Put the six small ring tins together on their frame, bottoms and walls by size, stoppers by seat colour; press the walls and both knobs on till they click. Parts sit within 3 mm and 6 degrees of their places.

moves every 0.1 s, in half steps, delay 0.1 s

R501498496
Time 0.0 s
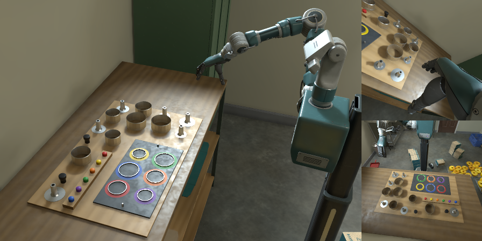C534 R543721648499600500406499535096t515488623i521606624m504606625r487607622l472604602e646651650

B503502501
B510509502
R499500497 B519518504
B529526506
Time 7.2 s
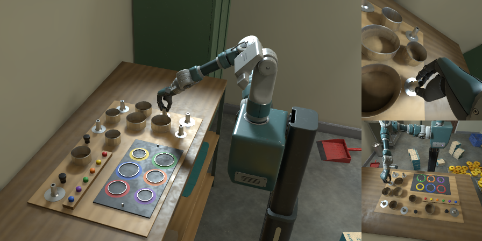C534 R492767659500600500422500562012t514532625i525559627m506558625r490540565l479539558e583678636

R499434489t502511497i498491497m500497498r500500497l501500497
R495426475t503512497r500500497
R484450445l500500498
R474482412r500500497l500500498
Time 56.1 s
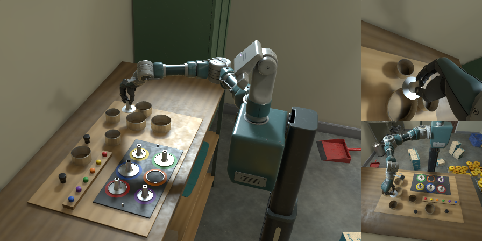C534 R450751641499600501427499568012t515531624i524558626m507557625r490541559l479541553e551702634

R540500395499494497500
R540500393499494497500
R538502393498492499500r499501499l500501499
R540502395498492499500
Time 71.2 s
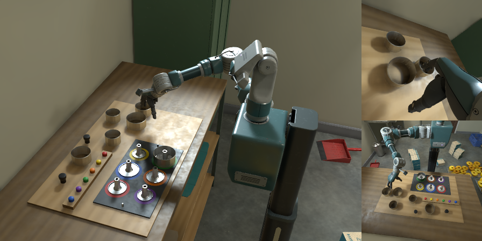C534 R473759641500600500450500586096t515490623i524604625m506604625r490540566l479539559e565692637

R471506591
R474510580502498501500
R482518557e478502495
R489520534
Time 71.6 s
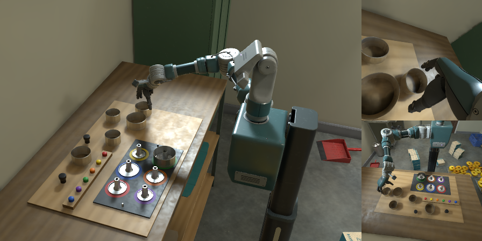C534 R467761661500600500448500586096t515490623i524604625m506604625r490540566l479539559e562693637

R494512513
hold
hold
hold
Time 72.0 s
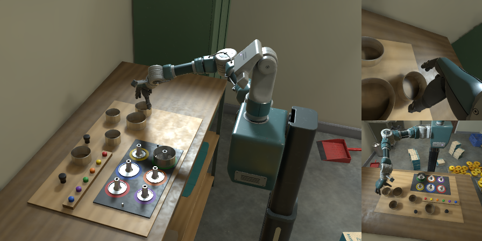C534 R466764664500600500448500585096t515490623i524604625m506604625r490540566l479539559e559693636

R503516497t500506501i500496500m500496500
R503534497t500512501i500490500m500491500
R501536498t500515500i500487500m500487500
R501528498t500512500i500488500m500487500
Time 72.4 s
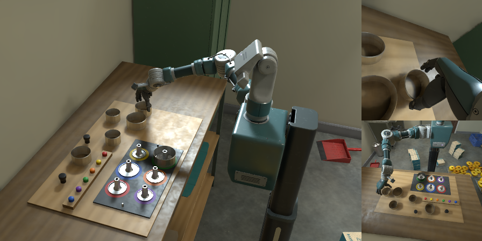C534 R466768664500600500448500586083t515499624i523596625m506597625r490540566l479539559e559695636

R501514496t501500500i500500501m500487500
R504508495t501514501i500493501m500495500
Rt503541495i499480500m500484498r500500497l500501498
Rt505563482i498468497m500474495l501500497
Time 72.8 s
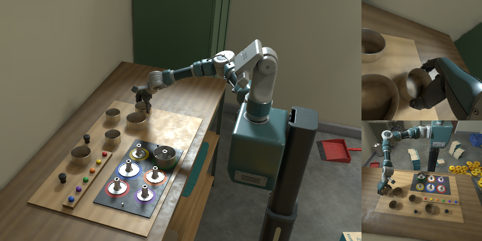C534 R466771664500600501448499586076t515501624i524592626m506591625r490540566l479539559e558696636

R501502496t506567477i497465496m500469493r500500497l501501497
Rt506566476i497464495r500500497l501501498
Rm500468493l501501498
R501498496t507566476r500500497l500500498
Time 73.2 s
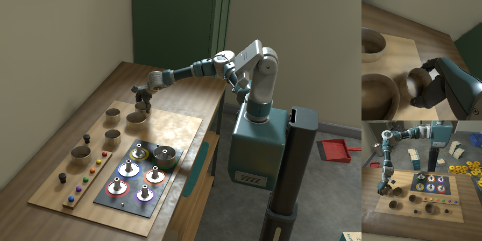C534 R466771664500600500448500586073t514503625i524592626m506591625r490540562l479540556e558696636

R503478497l500500498
R504450495500498500500r500501497l500500498
R505424478
R507414458500496500500r500501498l500501498
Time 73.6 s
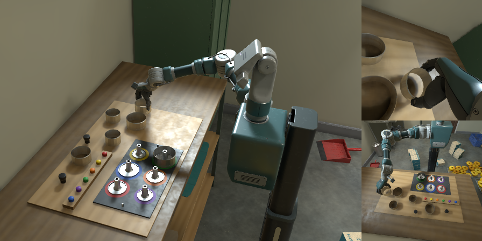C534 R466764664500600500448500585073t513504624i525592626m506591625r490541559l479540553e559695636

R513436426500492500500
R519468401500488500500
R521488389500486500500t509566476r500501499l500501499e518490502
R519498387500486500500
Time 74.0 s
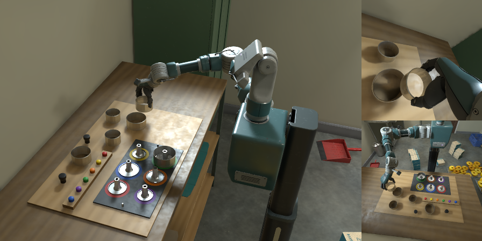C534 R469753644499600501441499581073t513503625i525592626m506591625r490541557l478541552e566690637

R519500387500486500500
R519500387498486499500r500501499
R521500387498486499500
R521500387499486497500
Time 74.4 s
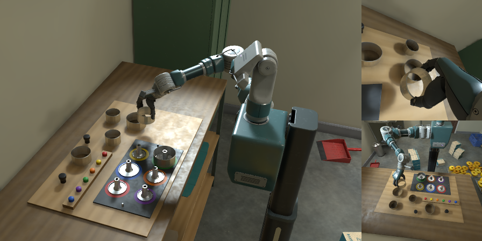C534 R473753623499600500434499575073t515503625i525592626m506591625r490542556l478542551e566690637

R519500387501488498500
R520500385500488500500e459488491
R519500387498486499500
R521498387498486499500
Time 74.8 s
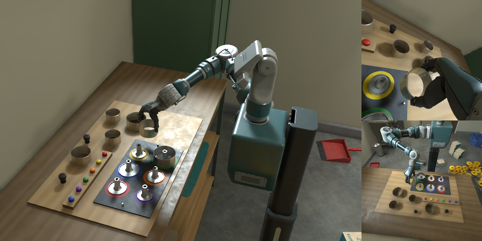C534 R477754598499600501427499568073t515503625i525592626m506591625r490543556l478542551e558689635

R521500387500486500500
R519500387500486500500
R519498387498486499500
R521498387499488497500e416490454
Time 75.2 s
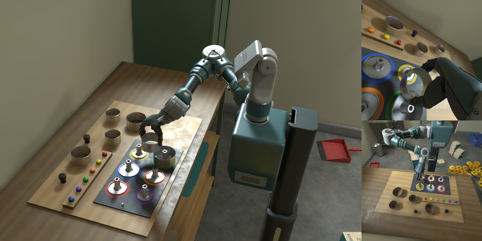C534 R482754574499600500420499560073t515503625i525592626m506591625r490543556l478542551e544688630

R521500387501488498500e410490446
R519504393500486500500e416496440
R515524419500490500500e435514452
R509542451500494500500
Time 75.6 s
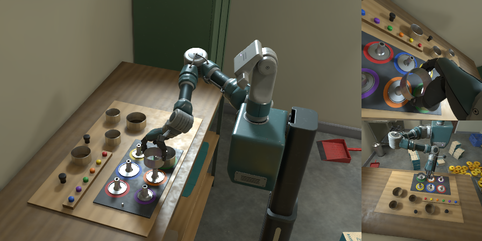C534 R486756550500600501414499552073t515503625i525592626m506591625r490543556l478542551e521687615

R505550478
R502544492
R503526499
hold
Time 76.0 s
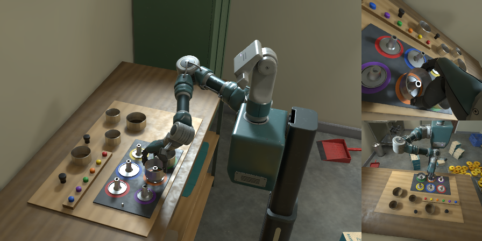C534 R487764547500600500414500551073t515503625i525592626m506591625r490543556l478542551e518692612

hold
hold
R503504499
R502512501501500498500
R502516501
